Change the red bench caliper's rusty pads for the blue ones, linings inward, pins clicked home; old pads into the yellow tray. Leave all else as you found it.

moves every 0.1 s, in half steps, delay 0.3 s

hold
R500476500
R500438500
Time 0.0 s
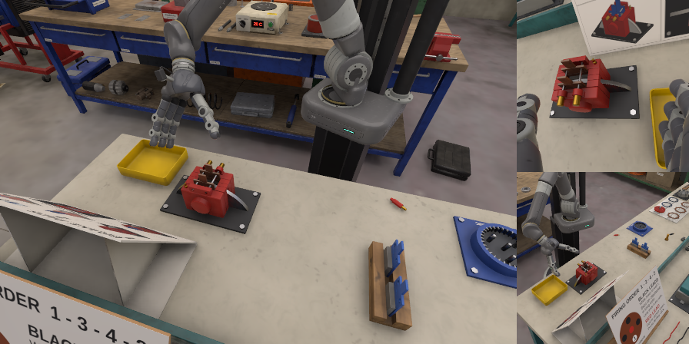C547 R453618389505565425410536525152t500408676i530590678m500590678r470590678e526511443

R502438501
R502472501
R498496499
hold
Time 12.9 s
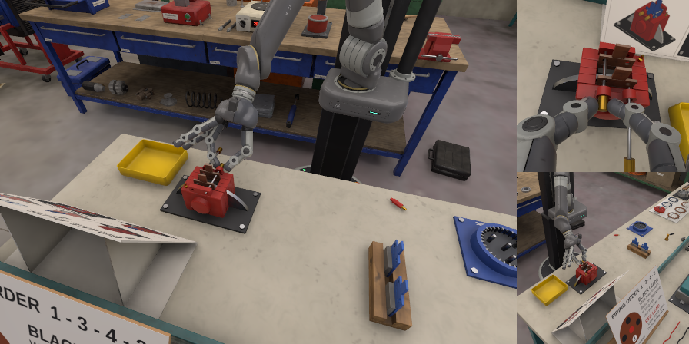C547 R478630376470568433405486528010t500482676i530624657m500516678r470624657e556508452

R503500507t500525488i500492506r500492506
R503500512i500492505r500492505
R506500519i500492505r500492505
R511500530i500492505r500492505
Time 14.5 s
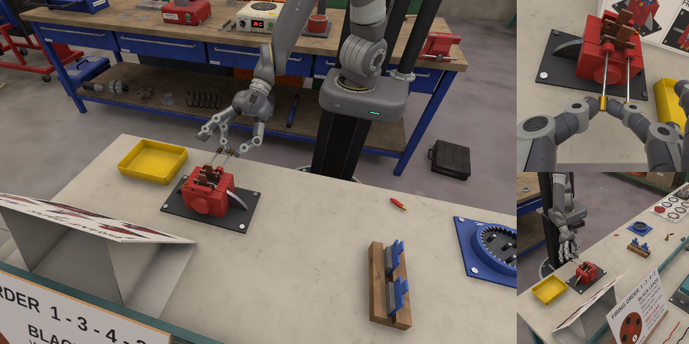C547 R484632392459565436409469528006t500484675i530595676m500513677r470595676e563505457

hold
hold
R501502498
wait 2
R503500500t500521490m500467482
Rt500509496m500485494
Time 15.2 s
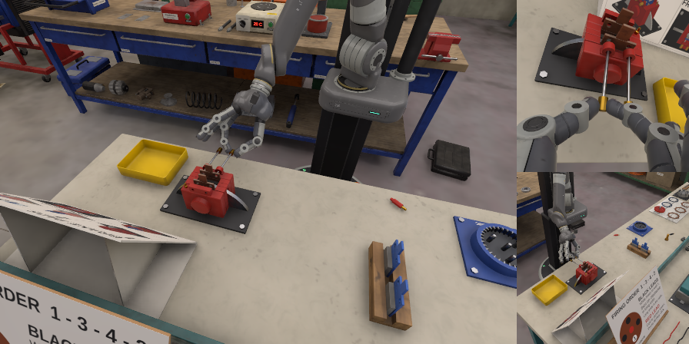C547 R484632392458565436409469528006t500484675i530595676m500513677r470595676e563505457

R501500498t500499500m500500501
Rt500498500m500502500
Rt500498500m500503500
Rt500497499m500503499
Rt500491500i500512494m500510500r500512494
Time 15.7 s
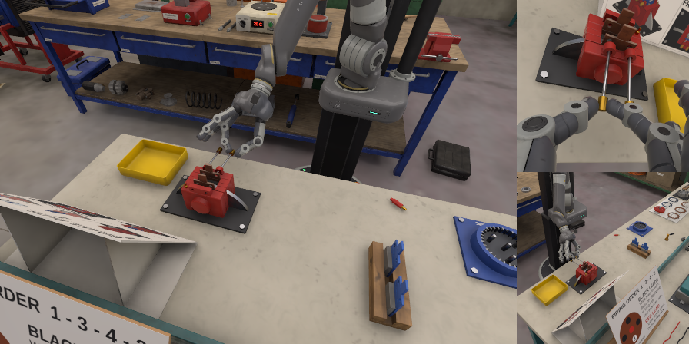C547 R484632392458565436409469528008t500482675i530595676m500514678r470595676e563505457

Rt500492500i500519490m500509500r500517491
Rt500495500i500518489m500506500r500517490
Rt500498500i500512491m500502500r500514490
R500498500i500506495r500511492
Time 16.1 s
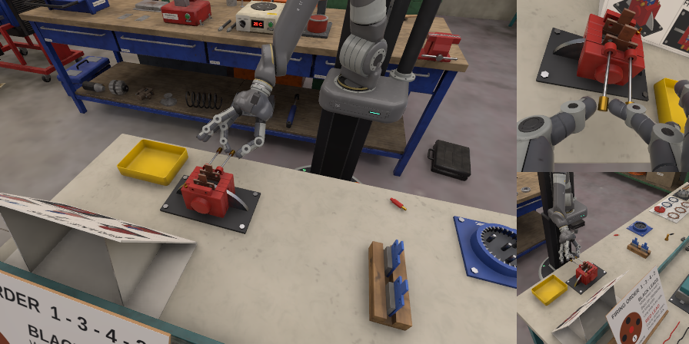C547 R484632392459565436409469527017t500478675i530598675m500519678r470598675e563505457

R500480500498500499500i500508494r500510492
R498458499498500496500
R485454477494502488500r500504497
R466462448490504480500i500505496
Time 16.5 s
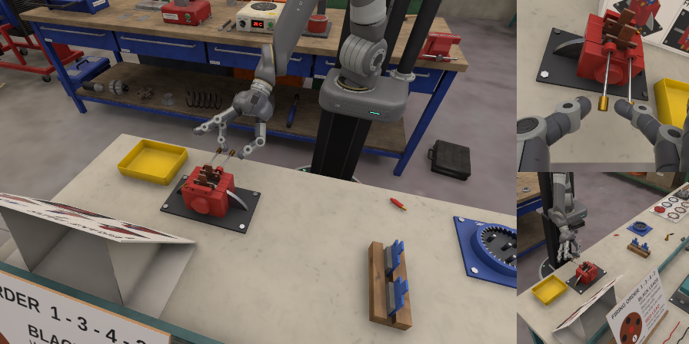C547 R484632392459565436409469527028t500473675i530612667m500525678r470618663e563505457

R454472430486504475500i500505495
R454478427486504475500
R460490439490502480500i500505496
R470502449492502487500r500502498
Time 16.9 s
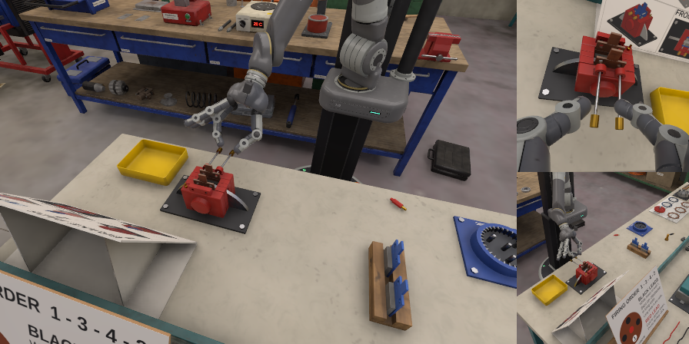C547 R481623387463565434407478530028t500473675i530620661m500525678r470624658e566504459

R481512462495502494500
R489518470
R494514481
R497506493
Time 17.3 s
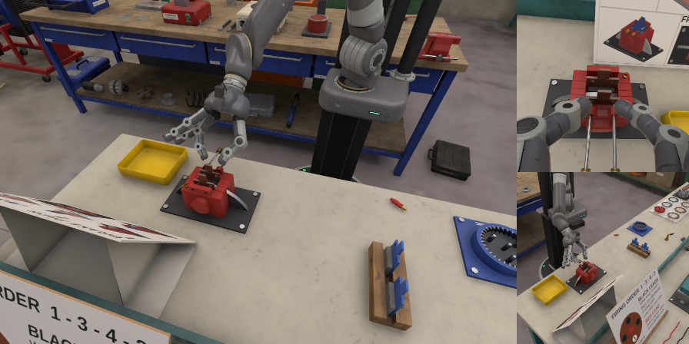C547 R472621372472565430406495533028t500473675i530622660m500525678r470623658e556508453

hold
hold
hold
hold
